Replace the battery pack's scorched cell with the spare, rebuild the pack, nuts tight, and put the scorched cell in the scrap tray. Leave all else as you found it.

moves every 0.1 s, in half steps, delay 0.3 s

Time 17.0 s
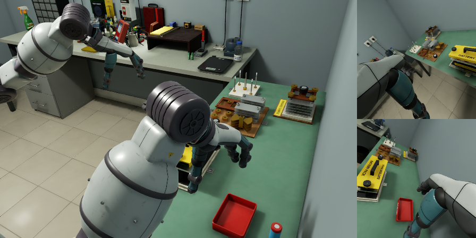C532 R517613370501600501580499560119t521486652i530630654m506630655e431639309 L445604479501600500420500440119t521513652i530370654m506370654e325605483

B502544462
B503544461
B503544461
B503544461
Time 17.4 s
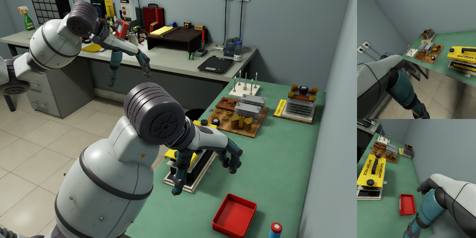C532 R509613368501600501586499551119t521486652i530630654m506630655e417639316 L450604484500600500414500448119t521513652i530370654m506370654e331605500

B502545461
B502545461
B502544461
B503544462
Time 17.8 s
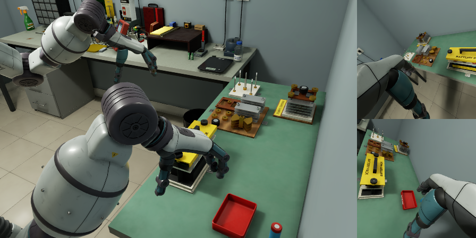C532 R501613366501600501591499541119t521486652i530630654m506630655e403639324 L455604488500600500409500458119t521513652i530370654m506370654e338605517

B503544462
B503544462
B502543461
B502543462
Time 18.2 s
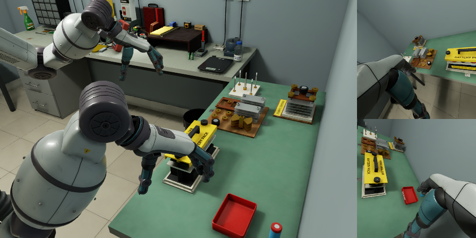C532 R492613365501600500595499531119t521486652i530630654m506630655e391639334 L459604491500600500405500469119t521513652i530370654m506370654e347605533

B502543462
B502543463
B502543463
B503542463
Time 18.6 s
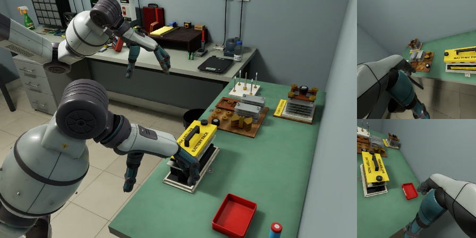C532 R484613365501600500598499520119t521486652i530630654m506630655e379639346 L465604494500600500402500479119t521513652i530370654m506370654e358605548

B503541463
B502541464
B502540465
B502540466
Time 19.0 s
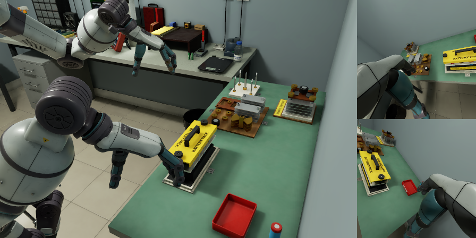C532 R475613366501600500599499510119t521486652i530630654m506630655e370639358 L471604496500600500401500489119t521513652i530370654m506370654e369605561

B502539466
B502538466
B502537467
B502537468
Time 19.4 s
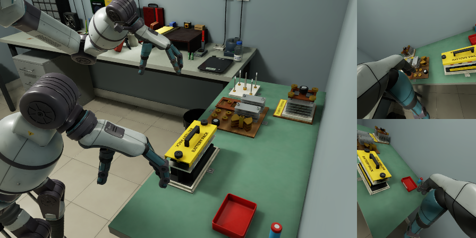C532 R468613368501600500600499500119t521486652i530630654m506630655e362639370 L476604498500600500400500500119t521513652i530370654m506370654e382605573

B502536469
B502535469
B501534470
B501533471
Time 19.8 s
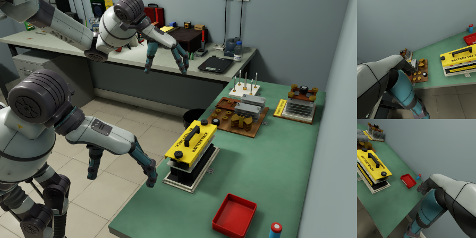C532 R461613370501600500600499491119t521486652i530630654m506630655e356639382 L481604499500600500400500509119t521513652i530370654m506370654e395605582

B501532472
B502531473
B502530474
B502529474
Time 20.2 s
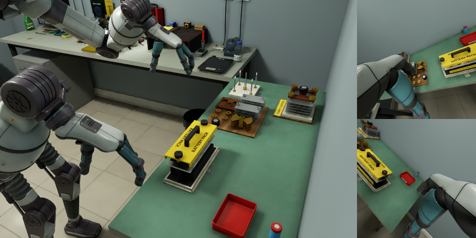C532 R455613373501600500598499482119t521486652i530630654m506630655e351639394 L486604499500600499402500517119t521513652i530370654m506370654e407605589

B501528475
B501527476
B501526478
B501524479
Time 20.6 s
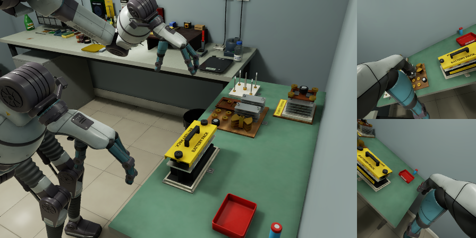C532 R450613375501600500597499475119t521486652i530630654m506630655e348639404 L491604499500600499403500525119t521513652i530370654m506370654e418605595

B501523480
B501522481
B501521482
B500519483
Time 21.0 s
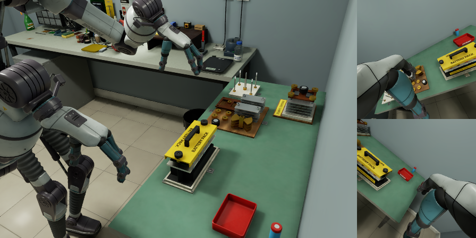C532 R445613378501600500595499468119t521486652i530630654m506630655e345639414 L494604499500600499405500531119t521513652i530370654m506370654e428605599

B500518484
B501517485
B501516486
B501514487
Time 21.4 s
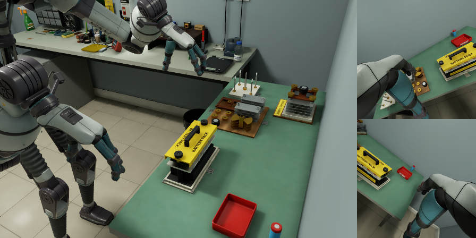C532 R442613380501600500593499464119t521486652i530630654m506630655e344639421 L497604498500600499407500536119t521513652i530370654m506370654e437605602

B500513489
B500511490
B500510491
B500508493
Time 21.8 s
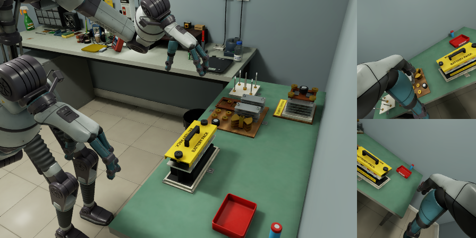C532 R439613382501600500592499460119t521486652i530630654m506630655e343639427 L499604498500600499408500540119t521513652i530370654m506370654e443605604

B500507494
B500506495
B500505496
hold
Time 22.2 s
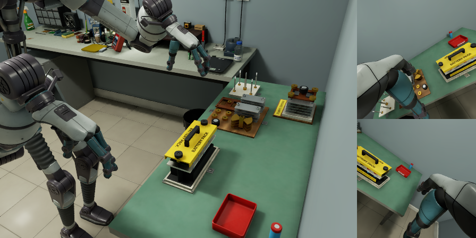C532 R438613383501600500590499457119t521486652i530630654m506630655e343639431 L501604498500600499409500542119t521513652i530370654m506370654e447605605

B500501499
hold
hold
hold
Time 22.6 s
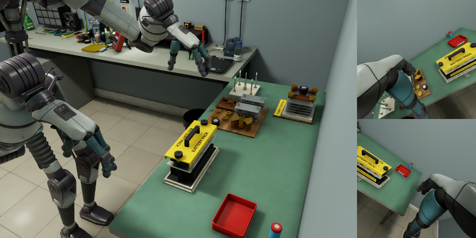C532 R437613384501600499590499456119t521486652i530630654m506630655e343639432 L501604498500600499410500543119t521513652i530370654m506370654e449605606

hold
hold
Li501500500
Li502500500m501500500
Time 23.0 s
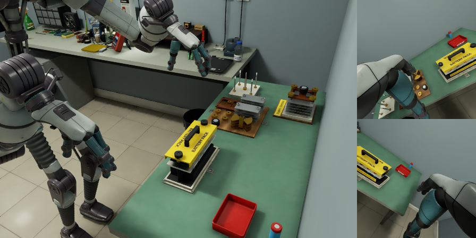C532 R437613384501600500590499456119t521486652i530630654m506630655e343639432 L501604497500600499410500543119t521513652i530370654m506370654e449605606

Li503500500m502500500
Lm503500500
hold
hold
hold
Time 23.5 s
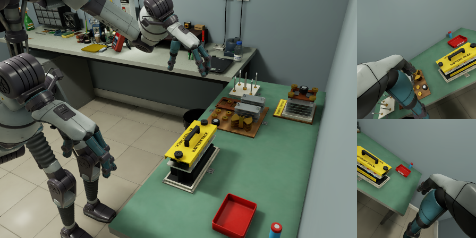C532 R437613384501600500590499456119t521486652i530630654m506630655e343639432 L501604497500600499410500543119t521514652i532371654m507370654e449605606

Li501500500
hold
Ri501500500
Ri502500500m501500500
Ri503500500m502500500
Rm503500500
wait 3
